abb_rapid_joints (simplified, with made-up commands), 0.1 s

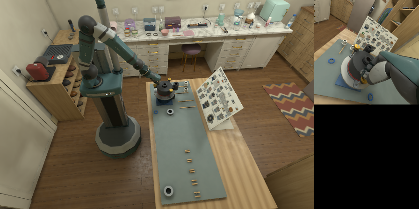R joints -82 11 130 1 12, 103 474 1073, -12 4 -99, 30 95 0, 0, tips 25 48 119, 19 53 124, 7 45 62. Torso joints 720. Base. Camera 985 396 1921, -62 6 -78, 10 99 0
MoveAbsJ [-82.1,11.4,129.6,1.2,11.9], v10, fine, tool0;
g_MoveTo 0.0;
Set_thumb [24.9,48.4,118.7];
Set_index [19.5,53.4,124.0];
Set_middle [6.7,44.8,62.2];
Set_torso [720.4];
Set_base [0.0,0.0,0.0];

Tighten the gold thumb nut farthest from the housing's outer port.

MoveAbsJ [-82.2,11.3,129.8,1.2,11.9], v10, fine, tool0;
Set_thumb [19.9,49.4,115.7];
Set_index [18.4,40.9,118.0];
Set_middle [6.6,44.3,64.2];
